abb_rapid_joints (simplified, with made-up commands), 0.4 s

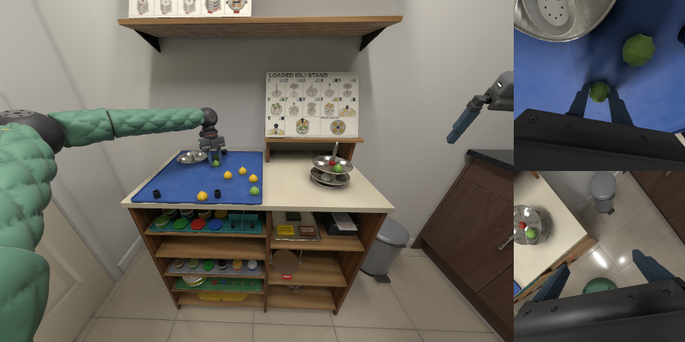R joints 139 69 -104 126 -76 99 -110, 571 -360 281, 33 -9 -94, -26 -97 0, 110. L joints 110 53 -112 89 112 -87 -104, 826 390 24, -13 -12 -98, 69 -72 0, 34. Torso joints 452. Base. Camera 148 21 397, 85 20 -49, 23 -97 0
T_ROB_R: MoveAbsJ [138.9,69.2,-103.6,126.1,-76.4,99.4,-109.9], v10, fine, tool0;
T_ROB_R: g_MoveTo 110.0;
T_ROB_L: MoveAbsJ [110.4,53.1,-112.0,88.7,111.7,-87.0,-104.2], v10, fine, tool0;
T_ROB_L: g_MoveTo 34.2;
Set_torso [452.5];
Set_base [0.0,0.0,0.0];

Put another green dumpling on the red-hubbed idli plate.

T_ROB_L: MoveAbsJ [113.8,52.1,-111.8,90.3,113.9,-88.5,-98.3], v150, fine, tool0;
T_ROB_L: g_MoveTo 33.3;
